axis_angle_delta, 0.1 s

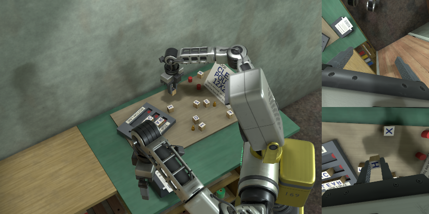R 465 -490 91, 0 0 -100, -51 -86 0, 25. L 371 233 448, 0 0 -100, 0 100 0, 110. Base. Camera 160 836 1453, 18 -65 -74, -97 -23 -4

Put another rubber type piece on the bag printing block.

right position: 1.4 3.1 0.2; rotation: 0.00 0.00 1.00 20.0; gripper: 0.0
left position: 0.0 0.0 0.0
base: 0.0 0.0 0.0
